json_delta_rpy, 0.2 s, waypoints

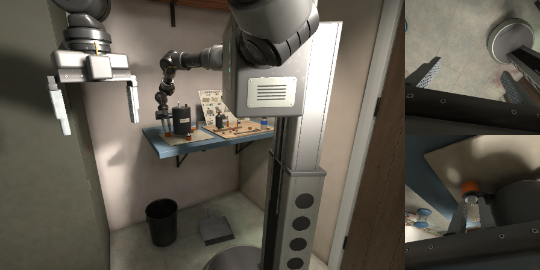R 454 -521 56, -20 41 -89, -91 -42 1, 22. L 401 300 283, 0 0 -100, -73 -69 0, 110. Base. Camera 206 650 356, 2 -96 -28, -100 -1 -3

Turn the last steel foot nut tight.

{"right": {"position": {"x": 1.2, "y": 0.1, "z": -0.2}, "rotation": {"roll": 0.0, "pitch": 0.0, "yaw": 20.0}}, "left": {"position": {"x": 0.4, "y": -0.1, "z": -0.3}}, "base": {"forward": -0.1, "left": 0.0, "turn_left": 0.0}}
